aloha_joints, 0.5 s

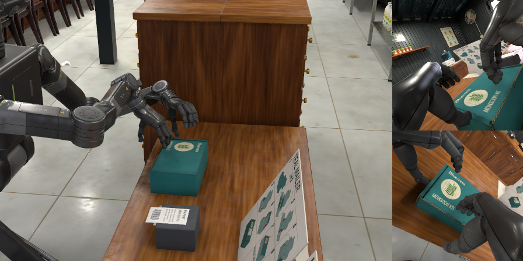R joints 81 -8 -87 81 46 -93 89, 450 159 120, -9 0 -100, 100 -3 -9, 73, tips 15 3 125, 21 91 126, 4 91 126, -13 92 122, -27 93 108. L joints 23 29 5 85 97 -67 -54, 538 246 132, 31 -64 -71, -54 49 -68, 66, tips 16 -2 123, 21 -83 126, 4 -83 125, -12 -83 122, -27 -85 109. Torso joints 295. Base. Camera 827 -1425 929, -13 89 -43, 99 14 0
[0.409, 0.499, 0.094, 1.485, 1.691, -1.173, -0.936, 0.69, 0.016, -0.002, 0.123, 0.021, -0.083, 0.126, 0.004, -0.083, 0.125, -0.012, -0.083, 0.122, -0.027, -0.085, 0.109, 1.409, -0.141, -1.510, 1.421, 0.805, -1.626, 1.551, 0.76, 0.015, 0.003, 0.125, 0.021, 0.091, 0.126, 0.004, 0.091, 0.126, -0.013, 0.092, 0.122, -0.027, 0.093, 0.108, 0.295, 0.000, 0.000, 0.000]

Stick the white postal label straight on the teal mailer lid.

[0.610, 0.596, -0.048, 1.401, 1.656, -1.369, -0.955, 0.54, 0.015, -0.013, 0.124, 0.021, -0.078, 0.126, 0.004, -0.079, 0.125, -0.012, -0.080, 0.122, -0.028, -0.082, 0.109, 1.453, 0.102, -1.678, 1.898, 0.524, -1.736, 1.791, 0.61, 0.015, 0.012, 0.125, 0.021, 0.083, 0.125, 0.004, 0.085, 0.125, -0.012, 0.085, 0.122, -0.027, 0.086, 0.109, 0.296, 0.000, 0.000, 0.000]
